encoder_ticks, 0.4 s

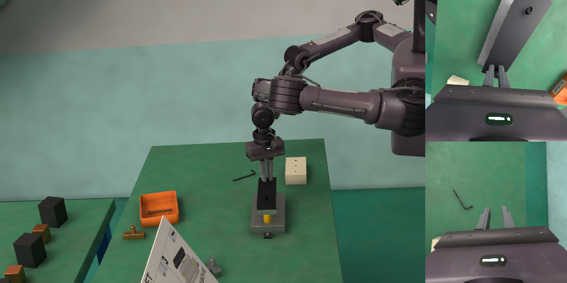R joints 102 52 -110 100 -54 -22 -72, 627 -251 157, 58 -3 -81, 34 -90 28, 26. L joints 103 16 -113 87 -72 14 106, 509 58 111, 0 0 -100, 80 60 0, 9. Torso joints 768. Base. Camera -62 1782 1053, 36 -84 -41, -93 -35 -9
3211,2638,792,3185,1431,1802,1231,26,3222,2235,763,3034,1231,2203,3259,9,768,0,0,2048

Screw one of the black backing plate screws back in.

3211,2638,792,3184,1431,1802,1230,26,3234,2228,746,3034,1244,2216,3129,0,768,0,0,2048
